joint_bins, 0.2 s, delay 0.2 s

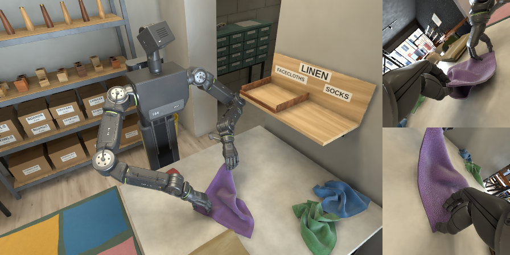R joints 58 34 -83 86 71 -40 -12, 525 -57 17, 0 0 -100, 48 88 0, 34, tips 13 16 104, 18 63 105, 4 63 105, -11 64 102, -23 65 92. L joints 12 48 -37 128 17 -50 34, 465 134 107, 30 -15 -94, -84 41 -34, 2, tips 13 -35 103, 17 -48 105, 4 -50 104, -11 -45 102, -23 -47 91. Torso joints 716. Base. Camera 1081 -342 907, -73 36 -58, 49 87 -8

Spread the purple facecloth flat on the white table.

127 128 128 127 128 128 128 109 128 128 128 128 128 128 128 128 128 128 128 128 128 128 128 128 128 128 128 128 128 128 0 128 128 128 128 128 128 128 128 128 128 128 128 128 128 128 128 128 128 128
